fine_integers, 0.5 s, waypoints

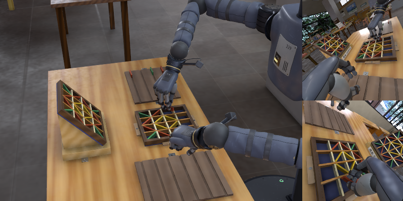R 515 -128 47, 2 2 -100, 72 69 3, 1, tips 15 38 124, 24 54 125, 6 54 126, -11 42 56, -22 42 51. L 541 203 93, -1 -34 -94, -58 77 -27, 24, tips 15 -27 124, 24 -66 125, 6 -66 126, -10 -40 66, -21 -39 60. Base. Camera 832 1222 929, -16 -84 -53, -98 20 -3
51478,-12770,4692,12246,28817,417,65,1528,3830,12442,2435,5404,12521,586,5384,12584,-1052,4245,5596,-2213,4222,5087,54100,20250,9311,9033,-28521,4929,2384,1508,-2718,12426,2382,-6598,12502,649,-6607,12570,-967,-3996,6571,-2136,-3924,5968,0,0,0

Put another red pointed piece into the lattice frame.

51536,-12690,4011,12032,29267,895,0,1709,5700,11691,2233,4606,12197,530,4421,12102,-1074,4268,5583,-2145,4141,5150,54113,20279,9275,9033,-28516,4933,2375,1496,-2771,12424,2380,-6605,12500,646,-6590,12577,-971,-3988,6565,-2116,-3926,5979,1,0,-2
